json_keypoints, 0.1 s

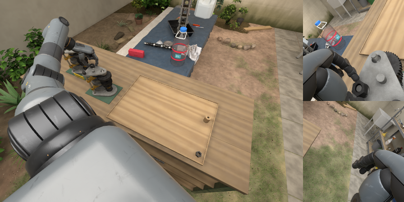R 487 -380 331, 0 0 -100, 100 0 0, 96, tips 17 -13 122, 29 106 123, 6 107 125, -18 107 121. L 333 757 211, 0 -2 -100, -93 36 -1, 18, tips 16 -21 124, 25 -68 124, 6 -44 68, -13 -40 60. Base. Head 43 54. Camera 104 50 720, 43 40 -81, 68 -73 0
{"right": {"points": [486.7, -380.3, 451.2, 428.7, -380.4, 331.2, 544.7, -380.3, 331.2], "thumb": [16.8, -12.7, 121.9], "index": [29.1, 106.0, 123.5], "middle": [5.6, 107.0, 124.6], "ring": [-18.0, 106.8, 121.1]}, "left": {"points": [332.4, 758.6, 330.5, 315.2, 763.7, 210.4, 350.7, 750.0, 210.7], "thumb": [16.4, -21.5, 123.5], "index": [25.4, -68.1, 124.5], "middle": [5.6, -44.1, 68.2], "ring": [-13.2, -40.0, 60.2]}, "base": [0.0, 0.0, 0.000], "head": [0.752, 0.941]}

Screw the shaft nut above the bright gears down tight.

{"right": {"points": [486.2, -380.4, 451.4, 428.2, -380.4, 331.4, 544.2, -380.3, 331.4]}, "left": {"points": [330.8, 758.7, 329.3, 312.9, 761.0, 209.2, 350.4, 753.0, 209.5], "thumb": [16.4, -22.5, 123.7], "index": [25.4, -70.1, 124.5], "middle": [5.6, -44.2, 72.3], "ring": [-13.2, -40.0, 65.2]}}
